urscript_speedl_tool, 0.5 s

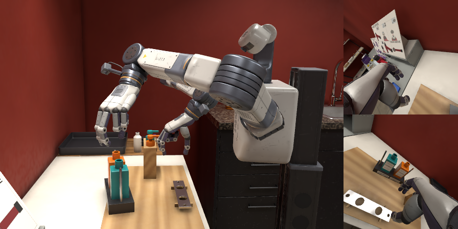R 17 358 1083, 0 100 0, -100 0 -3, 60, tips 15 9 125, 24 84 125, 6 84 125, -10 41 66, -21 39 59. L -148 230 801, 0 100 0, 45 0 89, 52, tips 15 -13 124, 24 -81 126, 7 -80 125, -10 -40 66, -21 -39 60. Base. Camera 1317, 0 20 98, 100 -2 0

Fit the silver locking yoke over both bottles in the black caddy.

speedl(in_tool([0.081, -0.036, 0.173, 0.01, 0.00, -0.09]), a=5) # right
rq_move(95) # right
set_thumb([0.000, 0.000, 0.000]) # right
set_index([0.000, 0.000, 0.000]) # right
set_middle([0.000, 0.000, 0.000]) # right
set_ring([0.000, 0.000, 0.000]) # right
set_little([0.000, 0.000, 0.000]) # right
speedl(in_tool([0.000, -0.001, 0.000, 0.00, 0.00, 0.00]), a=5) # left
rq_move(117) # left
set_thumb([0.000, 0.000, 0.000]) # left
set_index([0.000, 0.000, 0.000]) # left
set_middle([0.000, 0.000, 0.000]) # left
set_ring([0.000, 0.000, 0.000]) # left
set_little([0.000, 0.000, 0.000]) # left
set_base([0.000, 0.000, 0.000])
